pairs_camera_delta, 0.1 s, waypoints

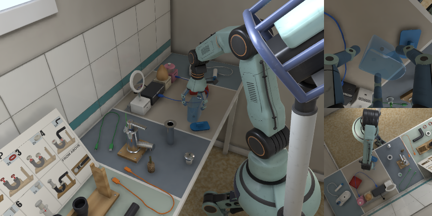R 167 -27 1268, 2 78 62, -42 57 -70, 83, tips 0 -49 147, 43 24 147, -43 25 147. Base. Camera 855, -3 -78 -62

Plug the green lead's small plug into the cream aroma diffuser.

position x=+0 y=+0 z=+0 rotation rx=+0.0 ry=+0.1 rz=+0.3 grip=+6 thumb thumb_x=+0 thumb_y=-3 thumb_z=+0 index index_x=+2 index_y=+2 index_z=-1 middle middle_x=-2 middle_y=+1 middle_z=-1 | base forward=+0 left=+0 turn_left=+0.0
